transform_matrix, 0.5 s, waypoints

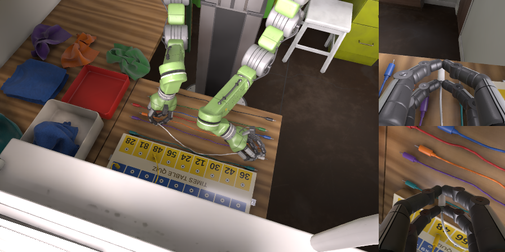R 462 -151 85, 16 -23 -96, -40 87 -28, 0, tips 18 -6 147, 18 6 147, -18 9 147, -18 -9 148. L 476 258 61, 3 83 -55, 99 2 10, 0, tips 18 6 146, 18 -6 146, -18 -10 147, -18 8 146. Base. Camera 911 99 942, -46 -13 -88, -30 95 2
right matrix: -0.902 -0.401 0.161 0.462 -0.430 0.873 -0.231 -0.151 -0.047 -0.277 -0.960 0.085; gripper: 0.000; thumb: 0.018 -0.006 0.147; index: 0.018 0.006 0.147; middle: -0.018 0.009 0.147; ring: -0.018 -0.009 0.148
left matrix: -0.095 0.995 0.033 0.476 0.552 0.025 0.833 0.258 0.828 0.097 -0.552 0.061; gripper: 0.000; thumb: 0.018 0.006 0.146; index: 0.018 -0.006 0.146; middle: -0.018 -0.010 0.147; ring: -0.018 0.008 0.146
base: 0.000 0.000 0.000

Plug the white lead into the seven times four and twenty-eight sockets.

right matrix: -0.902 -0.401 0.161 0.462 -0.430 0.873 -0.231 -0.151 -0.048 -0.278 -0.960 0.084; thumb: 0.018 -0.002 0.145; index: 0.018 0.001 0.145; middle: -0.018 0.001 0.145; ring: -0.018 -0.002 0.145
left matrix: -0.132 0.991 0.020 0.476 0.568 0.059 0.821 0.258 0.812 0.120 -0.571 0.066; thumb: 0.018 0.003 0.145; index: 0.018 -0.001 0.144; middle: -0.018 -0.004 0.144; ring: -0.018 0.002 0.144
